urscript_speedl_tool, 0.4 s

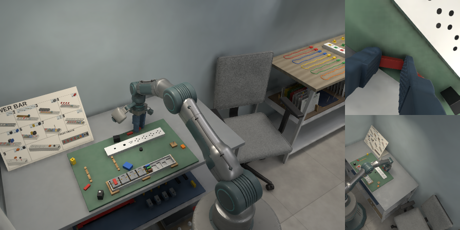R -184 1034 1111, -10 98 -17, -50 -19 -84, 31. Base. Camera 1862, 1 64 77, 100 -1 0

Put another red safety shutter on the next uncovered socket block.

speedl(in_tool([0.001, 0.014, -0.036, 0.00, 0.01, -0.02]), a=5)
rq_move(189)
set_base([0.000, 0.000, 0.000])
